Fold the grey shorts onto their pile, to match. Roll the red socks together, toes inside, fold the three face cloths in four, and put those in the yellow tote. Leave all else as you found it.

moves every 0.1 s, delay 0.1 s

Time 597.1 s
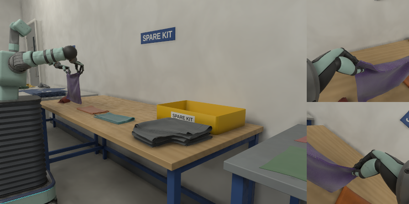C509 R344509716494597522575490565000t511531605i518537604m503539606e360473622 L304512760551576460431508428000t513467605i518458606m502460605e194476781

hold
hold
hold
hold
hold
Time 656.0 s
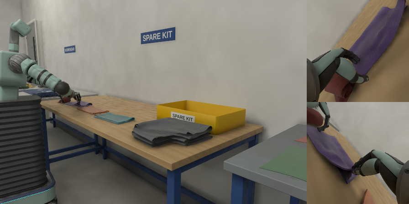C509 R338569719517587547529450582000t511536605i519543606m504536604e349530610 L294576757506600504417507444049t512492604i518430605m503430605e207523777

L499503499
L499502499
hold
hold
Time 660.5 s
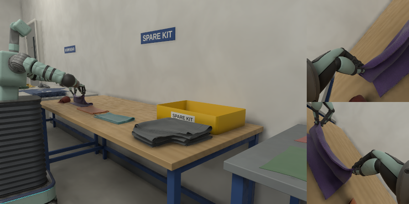C509 R346554727514594531541466585000t511536605i519543606m504536604e355518622 L311559771521596516421526445000t513469606i519457606m505457606e213517780

R515488512494500502500 L514489512498500503500
R516488513495500503500 L514489512498500504500
R516488513495500503500 L514490511498500504500
R515489513495500503500 L514492511497500503500
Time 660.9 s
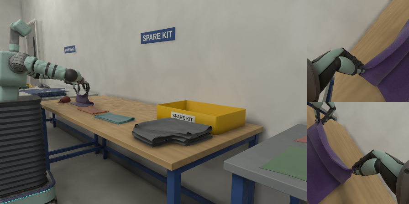C509 R352550732511597523542474587000t511536605i519543606m504536604e357510629 L316555776517598512420521444000t513469606i519457606m505457606e219513781

R514492512495500502500 L513494511497500503500
R514494511495500502500 L513495510498500503500
R513496510496500502500 L512497509499500503500
R512498510496501502500 L511499509499500503500
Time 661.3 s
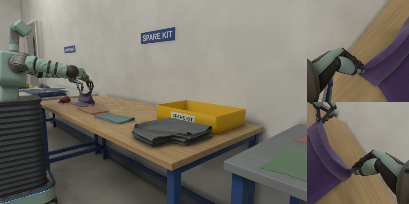C509 R360547738506599514543484589000t511536605i519543606m504536604e357504636 L323553782511599508419514443000t513469606i519457606m505457606e225511782

R511500509496500501500 L511500508498500502500
R511502508497500501500 L510501508498500502500
R510503508497500501500 L510502507499500502500
R509504507497500501500 L509503507499500502500
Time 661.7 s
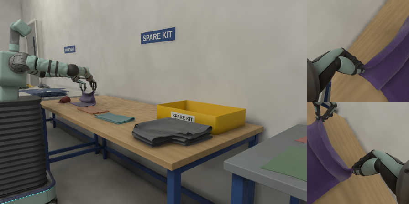C509 R365548742504600508543491590000t511536605i519543606m504536604e355502642 L328554786507600505418509443000t513470606i519458606m504457606e230510781

R507504505498500501500 L507504505499500502500
R504503503499500501500 L504503503499500502500
R502501501 L502500501
hold
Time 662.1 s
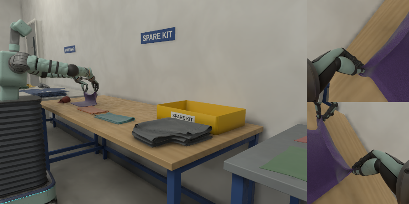C509 R367550745502600505543494590000t511536605i519543606m504536604e352502647 L330556789504600503418505443000t513470606i519458606m504457606e234511780

hold
hold
hold
R500498498
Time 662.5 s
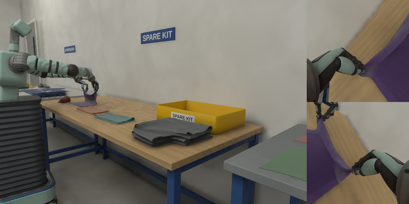C509 R368550745502600505543494590000t511536605i519543606m504536604e352502647 L331556789504600503418505443000t513470606i519458606m504457606e235511780

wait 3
R498499495501501499500 L497499497501500498500
R495499492502501498500e504500492 L495499495502500497500e494500501
R492500489504501498500e506502487 L492500494503500496500
R491501487506501497500 L490501493504500495500
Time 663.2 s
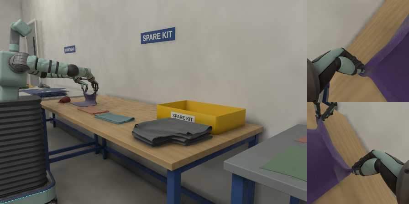C509 R367551744504600507544492590000t511536605i519543606m504536604e353502645 L330556788507600504418508443000t513470606i519458606m504457606e233511780

R489503486507501497500 L490502491504500494500
R489503487507501497500 L489502491504500494500
R489504487506501497500 L489503491504500494500
R490504488506501497500 L490503492504500495500
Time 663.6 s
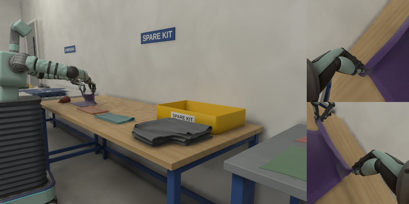C509 R363552739509598517545481587000t511536605i519543606m504536604e356506637 L326558785515598510420518443000t513469606i519457606m504457606e227514781

R489504489506501498500 L491503492504500495500
R490505489505501498500 L491503492504500495500
R490507489505500497500 L491505492503500496500
R489507490505500497500 L491506492503500496500
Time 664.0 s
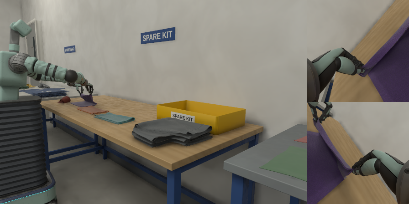C509 R359554734513596525545472585000t511536605i519543606m504536604e356513630 L322560782523596516421528445000t513469606i519457606m504457606e221518780

R489508490504500498500 L491506492503500495500
R490509491504500498500 L491506492503500495500
R490509491505500497500 L491506492503500496500e492507496
R490509491505500497500 L491506492503500496500e492507496
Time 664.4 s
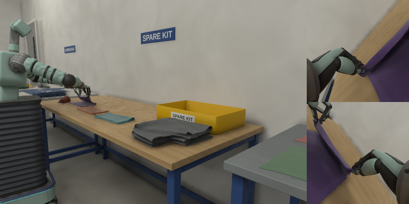C509 R354558731516594531544465583000t511536605i519544606m504536604e354520625 L319563779529593520424536446000t513469606i519457606m504457606e216522778

R491509491505500498500 L492507492503500496500e492509495
R491509491504500498500 L492507492503500496500
R491509492504500498500 L492507493503500496500
R491510492504500498500 L492507493503500497500
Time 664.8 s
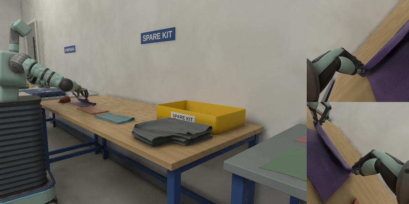C509 R350563727520590538542457580000t511536605i519544606m504536604e351527620 L315566776535590525426543448000t513469606i519457606m504457606e212526776

R491511492504500498500 L492507493503500497500
R491511492504500498500e493511492 L492508493502500496500
R492511492504500498500e493510493 L493508493502500496500
R493510493503500498500e491512492 L493507494503500497500
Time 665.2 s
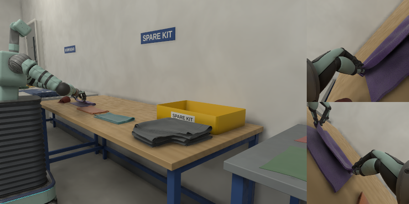C509 R347568724522587543541451577000t511536605i519544606m504536604e347533616 L312570773539588528428548450000t513469606i519457606m504457606e208530773

R494509494503500498500e492511494 L494506495502500497500
R496506496e494508496 L496504496501500498500
R497503498e497504498 L498502497501500499500
R499500498501500500500
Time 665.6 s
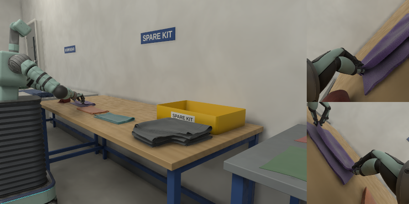C509 R344572722525585547540447575000t511536605i519544606m504536604e344537613 L310573771543585530430553451000t513469606i519457606m504457606e205533771

hold
hold
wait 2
R499498500
hold
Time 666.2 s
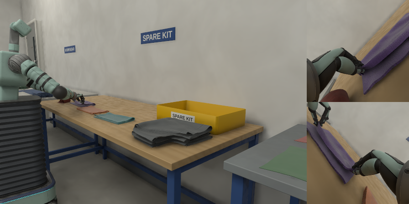C509 R344572722525585547540447575000t511536605i519544606m504536604e344538612 L310573771543585531431553451000t513469606i519457606m504457606e205533770

R500498500
hold
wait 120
L499498499
R499499498 L498498499
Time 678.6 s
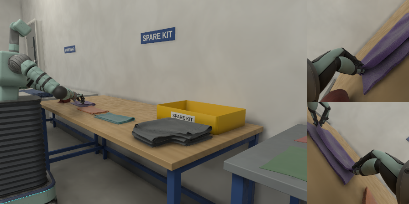C509 R344572722525585547540447575000t511536605i519544606m504536604e344538613 L310573771543585531431553451000t513469606i519457606m504457606e205533770

R497500497 L497499498
R496500496501500499500 L497500497501500499500
R496501496 L496500496
R496502496 L495500495
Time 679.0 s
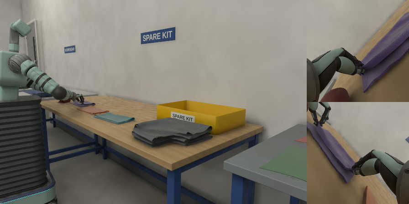C509 R343573721525584548539446574000t511536605i519544606m504536604e343539612 L309574771544584531431554452000t513469606i519457606m504457606e204534770

R495501496501500499500 L495499495501500499500
R495501495 L495499496
R495501495501500500500 L495500496500500499500
R496501496501500500500 L496499496
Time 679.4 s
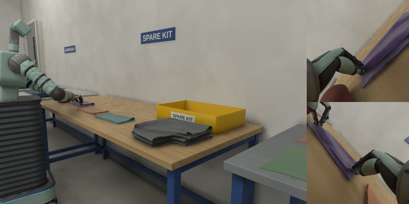C509 R341574720526583549539445574000t511536605i519544606m504536604e341540610 L307574769545584532432555452000t513469606i519457606m504457606e202535769

L498499497501500499500
R499499498
L499499499
hold
